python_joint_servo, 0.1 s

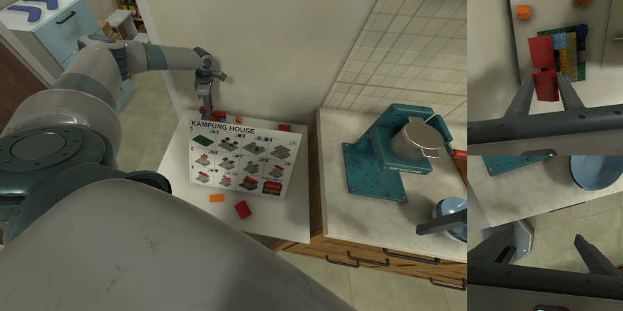R joints 122 65 -136 130 89 -69 61, 443 -359 311, 0 0 -100, 0 -100 0, 128. L joints 69 57 -94 71 86 -66 -46, 623 533 112, 1 -1 -100, -87 -49 0, 47. Torso joints 830. Base. Head 34 58. Camera 112 39 800, 43 30 -85, 56 -83 0
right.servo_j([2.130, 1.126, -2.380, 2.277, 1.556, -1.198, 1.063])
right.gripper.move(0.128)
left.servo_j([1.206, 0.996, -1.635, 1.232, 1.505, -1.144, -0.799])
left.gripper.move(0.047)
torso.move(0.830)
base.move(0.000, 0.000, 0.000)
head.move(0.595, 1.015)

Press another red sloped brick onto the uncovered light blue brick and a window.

left.servo_j([1.200, 0.992, -1.636, 1.224, 1.505, -1.138, -0.801])
left.gripper.move(0.037)
